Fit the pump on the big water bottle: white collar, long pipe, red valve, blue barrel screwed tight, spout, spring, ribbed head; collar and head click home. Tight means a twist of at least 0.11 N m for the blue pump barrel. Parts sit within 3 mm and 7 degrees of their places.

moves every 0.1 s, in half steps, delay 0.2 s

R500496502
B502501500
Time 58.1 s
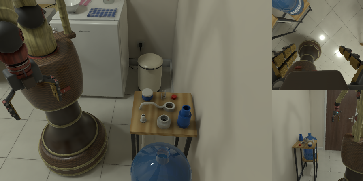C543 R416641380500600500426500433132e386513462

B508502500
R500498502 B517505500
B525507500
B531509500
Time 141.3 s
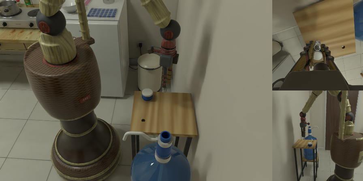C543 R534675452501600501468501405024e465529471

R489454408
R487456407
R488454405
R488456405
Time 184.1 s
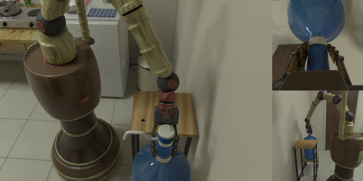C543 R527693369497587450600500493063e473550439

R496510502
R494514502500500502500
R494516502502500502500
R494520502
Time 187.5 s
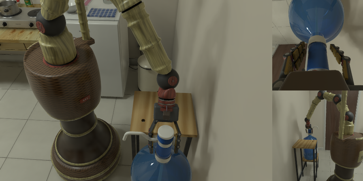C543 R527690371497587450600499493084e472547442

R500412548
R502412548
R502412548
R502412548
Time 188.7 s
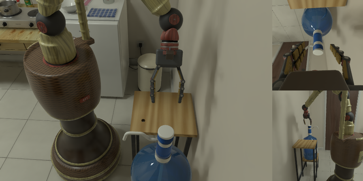C543 R529646397497587450600500493084e454521464

hold
hold
hold
hold
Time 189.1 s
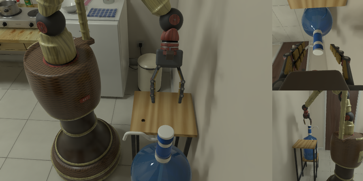C543 R529646396497587450600500493084e454521464

hold
hold
hold
hold
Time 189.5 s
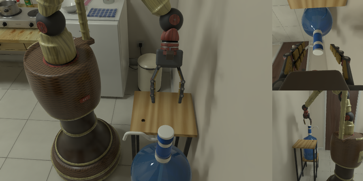C543 R529646396497587450600500493084e454521464

done
